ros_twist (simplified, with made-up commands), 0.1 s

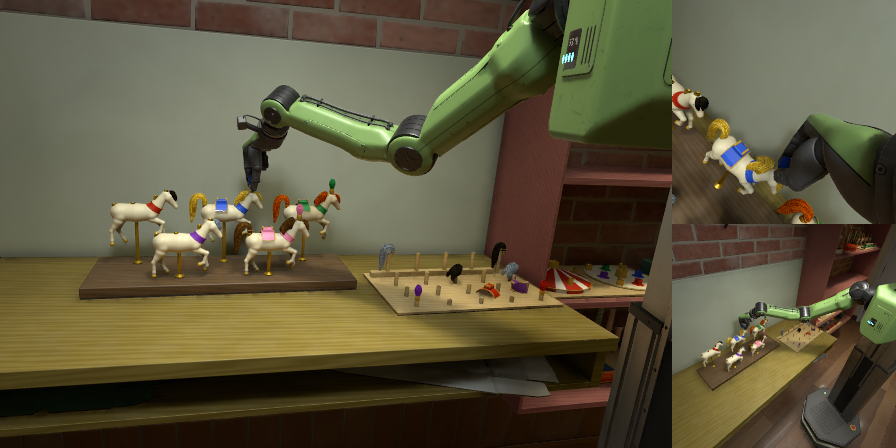R 593 -553 216, 6 -11 -99, 52 -85 12, 0, tips 15 36 124, 16 58 125, 7 45 63, -10 43 56. Base. Camera 345 536 412, 4 -97 -25, -100 -6 7

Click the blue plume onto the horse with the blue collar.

twist: {linear: {x: 0.001, y: 0.000, z: -0.011}, angular: {x: 0.00, y: 0.00, z: 0.00}}
gripper: {position: 0.000}
thumb: {thumb_x: 0.000, thumb_y: 0.000, thumb_z: 0.000}
index: {index_x: 0.000, index_y: 0.000, index_z: 0.000}
middle: {middle_x: 0.000, middle_y: 0.000, middle_z: 0.000}
ring: {ring_x: 0.000, ring_y: 0.000, ring_z: 0.000}
cmd_vel: {linear: {x: 0.000, y: 0.000}, angular: {z: 0.00}}
